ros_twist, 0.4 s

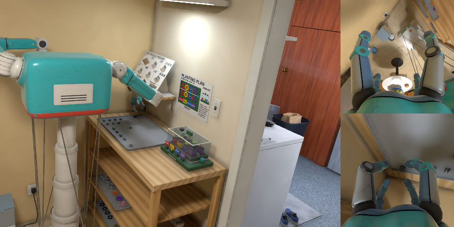R 358 -623 138, 29 -41 -86, 82 58 0, 51, tips 0 -32 123, 32 0 123, 0 32 123, -32 0 123. L 415 51 365, 0 0 -100, 0 -100 0, 126, tips 0 73 123, 73 0 123, 0 -73 123, -73 0 123. Base. Camera -1593 418 872, 78 -54 -32, -53 -84 12

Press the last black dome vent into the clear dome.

right_twist: {linear: {x: 0.206, y: -0.029, z: -0.115}, angular: {x: 0.00, y: 0.01, z: 0.59}}
right_gripper: {position: 0.051}
right_thumb: {thumb_x: 0.000, thumb_y: 0.000, thumb_z: 0.000}
right_index: {index_x: 0.000, index_y: 0.000, index_z: 0.000}
right_middle: {middle_x: 0.000, middle_y: 0.000, middle_z: 0.000}
right_ring: {ring_x: 0.000, ring_y: 0.000, ring_z: 0.000}
left_twist: {linear: {x: 0.001, y: 0.000, z: 0.000}, angular: {x: 0.00, y: 0.00, z: 0.00}}
left_gripper: {position: 0.126}
left_thumb: {thumb_x: 0.000, thumb_y: 0.000, thumb_z: 0.000}
left_index: {index_x: 0.000, index_y: 0.000, index_z: 0.000}
left_middle: {middle_x: 0.000, middle_y: 0.000, middle_z: 0.000}
left_ring: {ring_x: 0.000, ring_y: 0.000, ring_z: 0.000}
cmd_vel: {linear: {x: 0.000, y: 0.000}, angular: {z: 0.000}}
